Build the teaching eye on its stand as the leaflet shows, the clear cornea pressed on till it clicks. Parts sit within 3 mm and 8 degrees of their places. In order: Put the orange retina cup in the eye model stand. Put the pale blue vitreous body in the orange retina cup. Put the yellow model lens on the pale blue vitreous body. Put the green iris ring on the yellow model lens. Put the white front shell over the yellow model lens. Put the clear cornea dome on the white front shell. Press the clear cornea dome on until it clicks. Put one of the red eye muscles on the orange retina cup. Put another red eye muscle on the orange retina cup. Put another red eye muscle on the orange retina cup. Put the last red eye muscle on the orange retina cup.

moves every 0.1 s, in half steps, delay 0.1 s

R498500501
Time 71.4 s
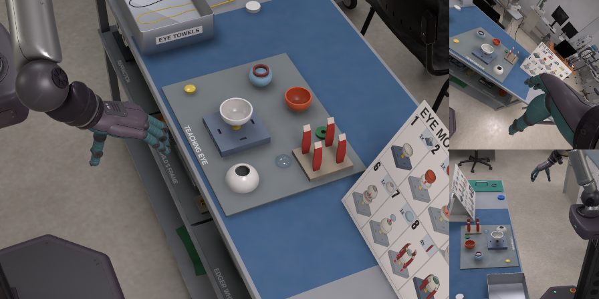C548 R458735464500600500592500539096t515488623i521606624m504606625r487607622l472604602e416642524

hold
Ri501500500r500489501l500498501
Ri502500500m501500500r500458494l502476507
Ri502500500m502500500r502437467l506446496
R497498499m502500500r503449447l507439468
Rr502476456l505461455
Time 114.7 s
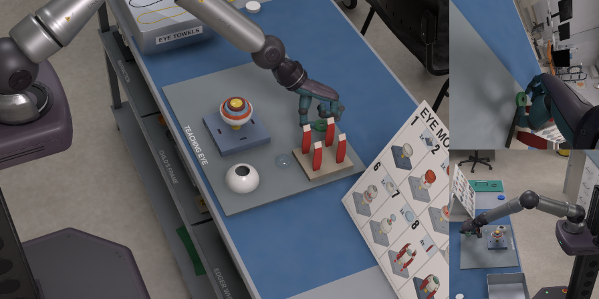C548 R556812550514586452596500528018t517523607i517569608m506543566r491540559l479540553e456712577

R410420501m500501498l500501499
R399426499m500501498r499501499
R391434501
R384440501
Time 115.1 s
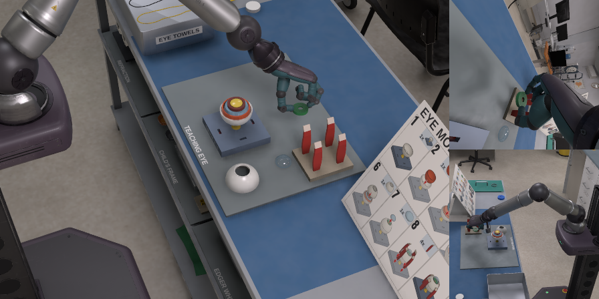C548 R542799551514586452596500528018t517523607i517569608m506544564r490541557l479541552e444697579

R382448500m500501499r500501499l500501499
R380454501
R382466500
R388478500
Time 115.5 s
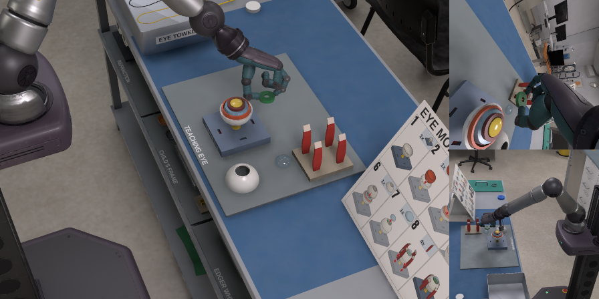C548 R522790551514586452596500528019t517523607i517569608m506545563r490542556l478542551e427685581

R412500500
R440516498
R471518498
R486512498
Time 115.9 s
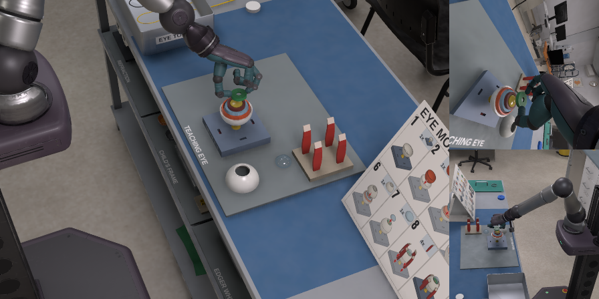C548 R508790552514586452596500528019t517523607i517569608m506545563r490542556l478542551e415681584

hold
hold
hold
hold
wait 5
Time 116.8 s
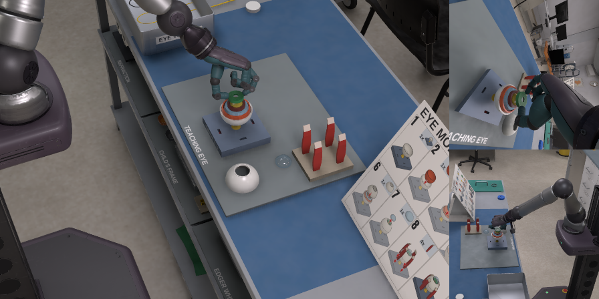C548 R507791552514586452596500528019t517523607i517569608m506545563r490542556l478542551e414682585

R500504496504500500500
R502510495509502500500
R501514493509502500500
R500514496
R498512496504500498500
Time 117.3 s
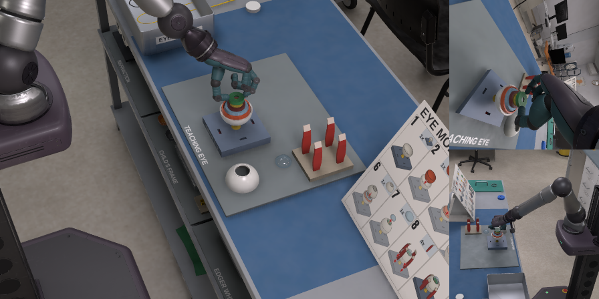C548 R507792551513588454596500527019t517523607i517569608m506545563r490542556l478542551e416681583

R497510499
hold
hold
hold
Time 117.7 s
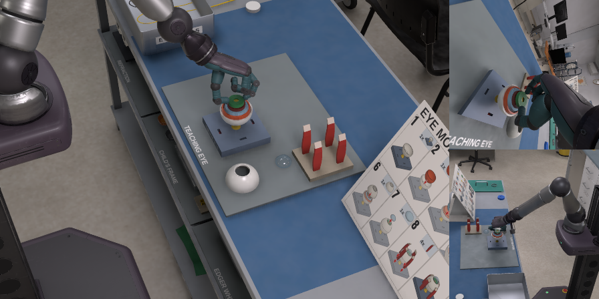C548 R507794552514589456596499527019t517523607i517569608m506545563r490542556l478542551e418682583

hold
Rt500503499i501496499
Rt500500499i500499500
Rt500498500i500502500
Rt499495501i499505500
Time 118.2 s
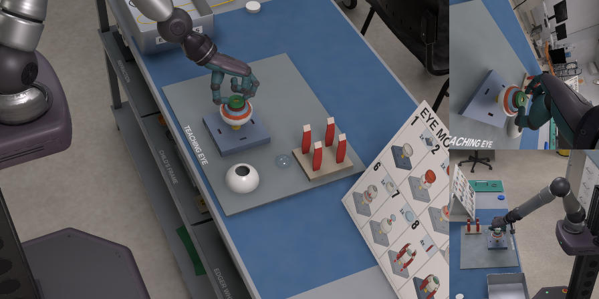C548 R507794552514589456596499527019t517523606i517569608m506545563r490542556l478542551e418682583

Rt499493501i499508500m500499503r500499502l500499501
Rt499495500m500499506r500497503l501497503
Ri500503499r500498506l500498505
Rm500500506
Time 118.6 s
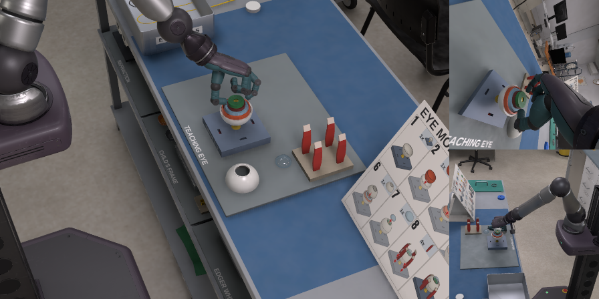C548 R507794552514589456596499527028t516517607i516576608m506544565r490541558l478540552e418682583

R498492496m500500505r500500503l500500502
R498478496m500499505r500500502l501500502
R499464498r500500502
R499456498r500500502
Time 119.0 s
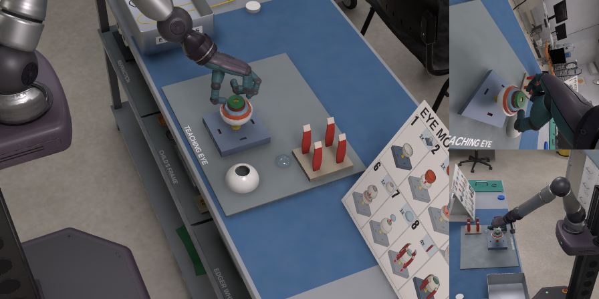C548 R507793551514589456596498527029t516517607i516577607m506544572r490540563l478539556e417681582

R499460498r500500502l500500502
Rr500500502
Rl500500502
R499496498
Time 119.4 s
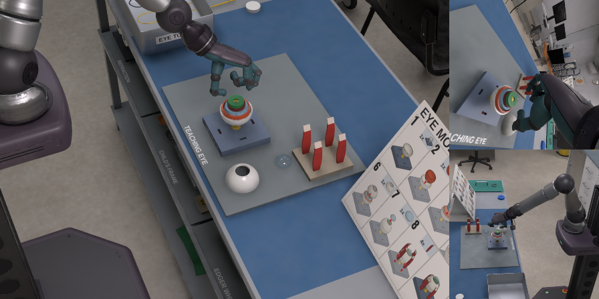C548 R507787552514589456596498527028t516517607i516577607m506543574r490540565l478539558e413678580

hold
hold
Rt500500501i499501502
Rt501496508i498507510
Rt502487515i498518516
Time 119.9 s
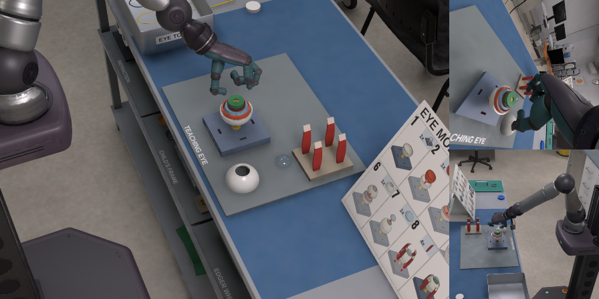C548 R507786552514589456596498527029t516516607i516578609m506543574r490540566l478539559e413678580

Rt499477515i500522514
Rt499477508i501517506
Ri502510500
Rt499493499i501504499
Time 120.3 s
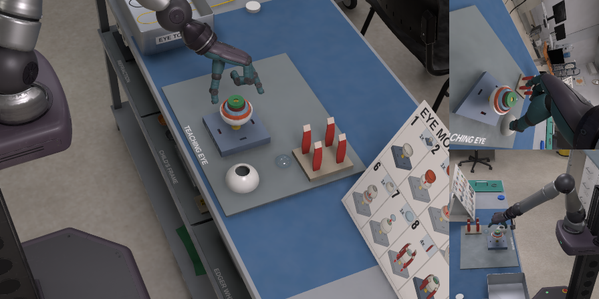C548 R507786552514589456596499527065t516492624i515602625m506543574r490540566l478539559e413678580

hold
hold
R500492480503502501500t500508501i500492501
R503486462508504503500t500509502i500492502
R505492438515508504500t500507501
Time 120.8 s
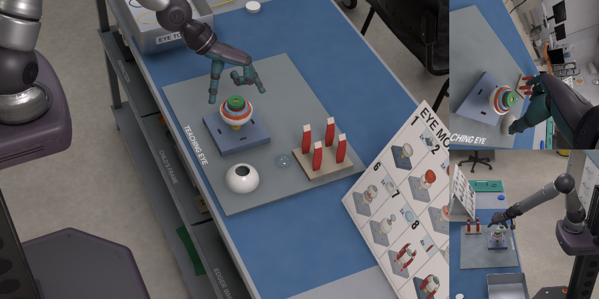C548 R507786551514589456596499527068t515490623i516603624m506543574r490540566l478539559e413677579

R507502422522512505500t500505501i500495501
R505512419525512506500t500501500i500499500
R506516425527512506500t500499500
R505516432527512506500i499502499
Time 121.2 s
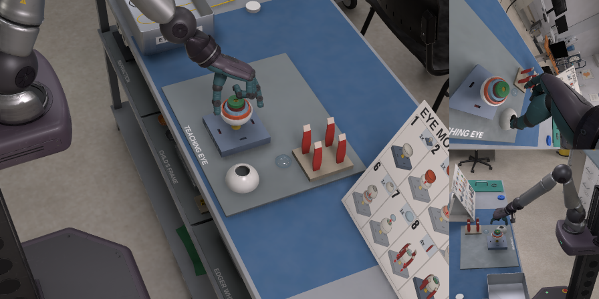C548 R508787540508593465598499521056t515498625i516595626m506543574r490540566l478539559e420671562

R506518434526514504500
R506522434526514504500
R504528435526512504500
R503536433528512503500
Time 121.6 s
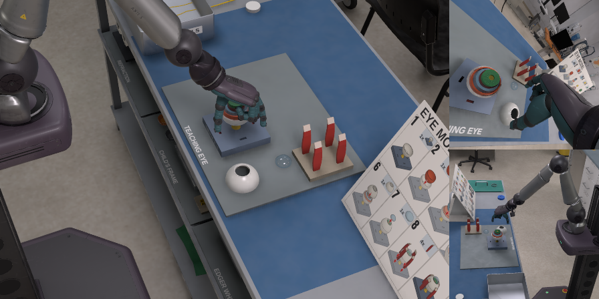C548 R509790530503598479599500514059t515496625i515597625m506543574r490540566l478539559e427669541

R505548428529514502500
R504556435527514501500
R502558455521510502500
R500546476
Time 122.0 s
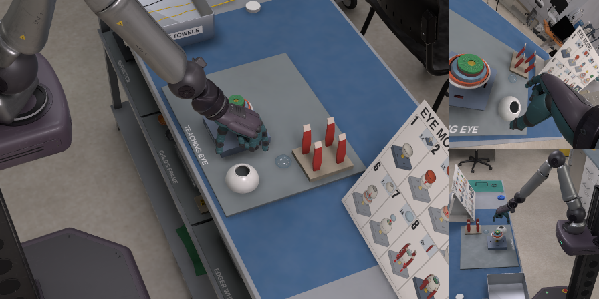C548 R509798519500600494600500506059t515496625i515597625m506543574r490540566l478539559e433673517

R499528492
R497510499502502499500
hold
hold
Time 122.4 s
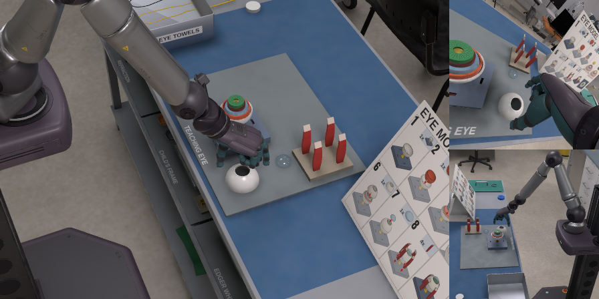C548 R510804516499600499600501504059t515496625i515597625m506543574r490540566l478539559e437677510

R497500499
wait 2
R497498499
R497500499
R496516500e515508504
R496534500e528518503
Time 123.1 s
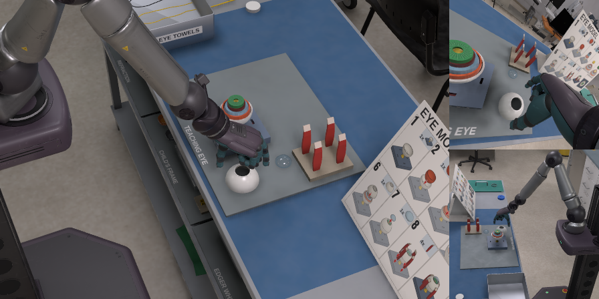C548 R510805516500600500600500504059t515496625i515597625m506543574r490540566l478539559e437677510

R496546502e538526503
R496548500e538530501
R496540500e533526501
R497532499e524520500
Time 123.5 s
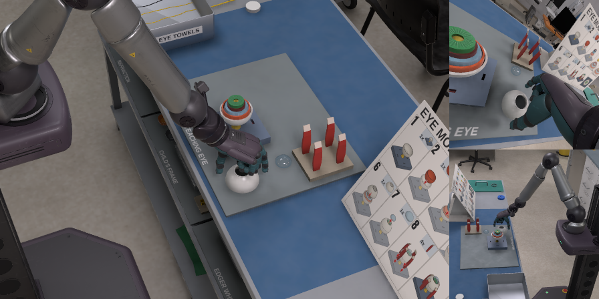C548 R509811516499600500600501504059t515496625i515597625m506543574r490540566l478539559e442681510

Re515512500
hold
hold
hold
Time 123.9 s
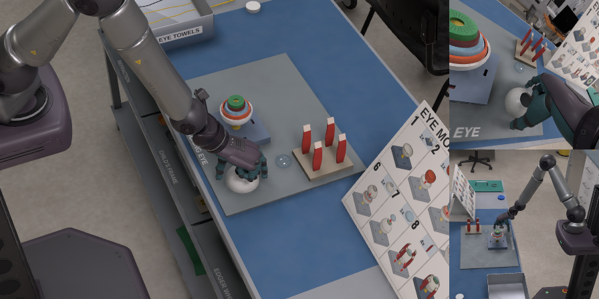C548 R509815516500600500600500504059t515496625i515597625m506543574r490540566l478539559e445683510

hold
R497500499500498500500
Rt499504500i500494501
hold
Rt500504500i500495500
Rt500503500i500497500
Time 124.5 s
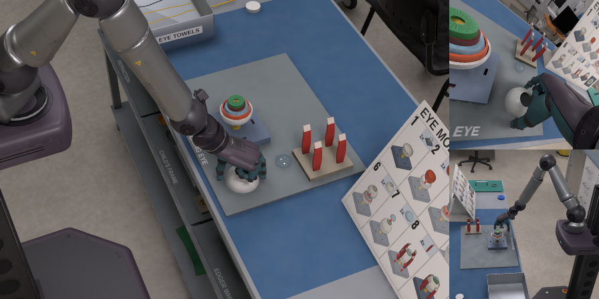C548 R509816516499600500600501505054t515499625i515593626m506543574r490540566l478539559e445683509

R498498501t500503500i500497500
Rt500503500i500496500
Rt500503500
Rt500503500i500497500
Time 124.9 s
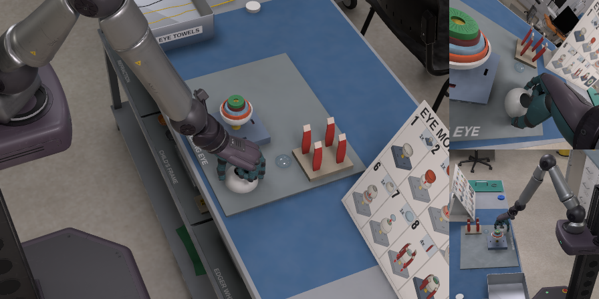C548 R509816516499600500600501505047t515503625i515588626m506543574r490540566l478539559e445683509

Rt500499500i500501500
Rt500504500i500495500r500500499l500500499
Rt501510500i501489500m500500497r500500497l501500497
Rt501514500i501485500
R498492501m500500497r500500497l501501497
R498478501t500515500i501485499m500500497r500500497l501500498
R499458503i501486499m500500497l500500498
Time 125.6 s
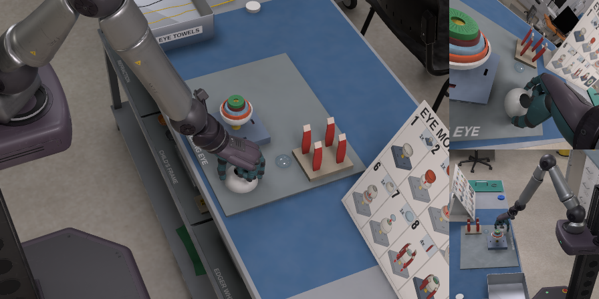C548 R509815516499600500600501505044t515505625i515585626m506543571r490540563l479539556e445683509

R499436507m500500497r500500497l500500498
R496416519m500500497l500500498
R495400537m500500497r500501497l500501498
R491394559
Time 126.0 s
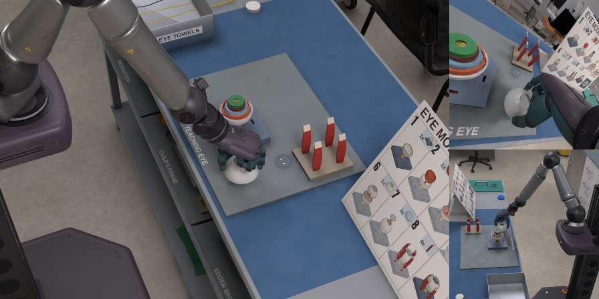C548 R509806518500600500600500504044t515505625i515585626m506543567r490540560l479540554e438678511

R490398577m500501497l500501498
R490410594t501515499r499501498
R488424606
R489442612
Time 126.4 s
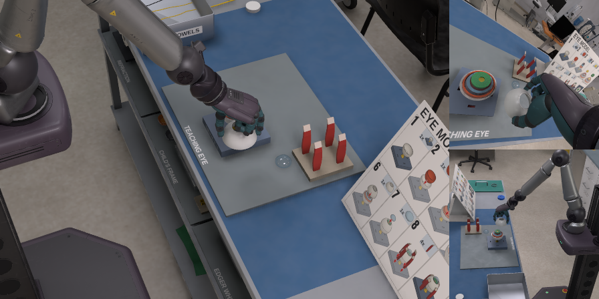C548 R508789529500600500600500504045t515505625i515585626m506544564r490541557l478541552e426668522

R490462614t501515500m500501499r500502499l500501500
R491490598
R492518571
R494528540
